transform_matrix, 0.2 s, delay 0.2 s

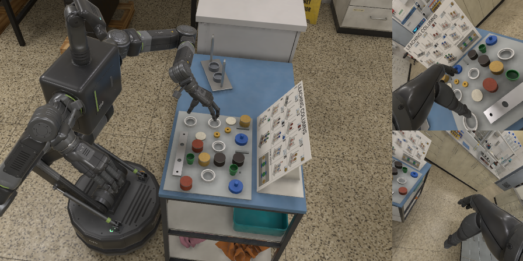R 302 -400 426, 0 0 -100, 100 0 0, 96, tips 15 -12 123, 21 106 124, 4 106 125, -13 107 122, -28 104 102. L 431 165 160, 0 0 -100, -100 -5 0, 96, tips 15 12 123, 23 -106 124, 6 -106 125, -10 -40 66, -21 -39 60. Base. Camera 708 -855 1283, -18 63 -76, 95 32 3
right matrix: 0.001 1.000 -0.002 0.302 1.000 -0.001 -0.002 -0.400 -0.002 -0.002 -1.000 0.426; gripper: 0.096; thumb: 0.015 -0.012 0.123; index: 0.021 0.106 0.124; middle: 0.004 0.106 0.125; ring: -0.013 0.107 0.122; little: -0.028 0.104 0.102
left matrix: 0.050 -0.999 0.000 0.431 -0.999 -0.050 0.000 0.165 0.000 0.000 -1.000 0.160; gripper: 0.096; thumb: 0.015 0.012 0.123; index: 0.023 -0.106 0.124; middle: 0.006 -0.106 0.125; ring: -0.010 -0.040 0.066; little: -0.021 -0.039 0.060
base: 0.000 0.000 0.000

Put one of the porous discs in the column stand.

right matrix: 0.001 1.000 -0.001 0.302 1.000 -0.001 -0.004 -0.400 -0.004 -0.001 -1.000 0.426
left matrix: 0.050 -0.999 0.002 0.431 -0.998 -0.050 0.026 0.164 -0.026 -0.003 -1.000 0.132; gripper: 0.078; thumb: 0.015 0.000 0.124; index: 0.024 -0.090 0.125; middle: 0.006 -0.093 0.125
